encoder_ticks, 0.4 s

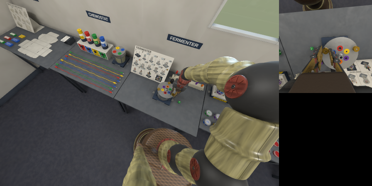R joints -11 1 35 107 0 37 -165, 475 87 979, 0 0 -100, 8 100 0, 24. Torso joints 252. Base. Camera 33 217 1722, 40 17 -90, 40 -92 0
1923,2055,2451,3265,2048,2469,174,24,252,0,0,2048

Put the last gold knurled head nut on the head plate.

1924,2057,2451,3263,2048,2469,174,14,252,0,0,2048
